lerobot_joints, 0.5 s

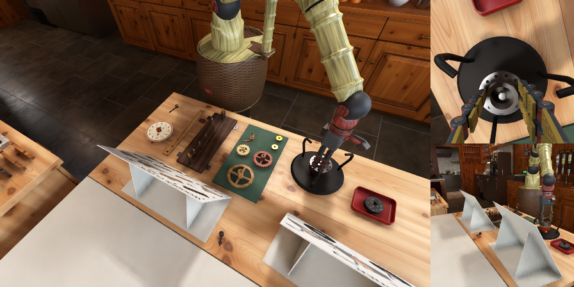R joints -71 44 26 63 0 46 165, 262 675 90, 0 0 -100, 100 -7 0, 53. Torso joints 298. Base. Camera 838 736 810, -41 -47 -78, -68 73 -8
{"j1.pos": -70.9, "j2.pos": 43.8, "j3.pos": 26.4, "j4.pos": 63.4, "j5.pos": 0.4, "j6.pos": 46.1, "j7.pos": 164.9, "grip.pos": 40, "t1.pos": 297.7, "forward.pos": 0.0, "left.pos": 0.0, "turn_left.pos": 0.0}

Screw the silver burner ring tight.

{"j1.pos": -70.9, "j2.pos": 43.7, "j3.pos": 26.4, "j4.pos": 63.5, "j5.pos": 0.4, "j6.pos": 46.1, "j7.pos": 164.8, "grip.pos": 47, "t1.pos": 297.8, "forward.pos": 0.0, "left.pos": -0.1, "turn_left.pos": 0.0}
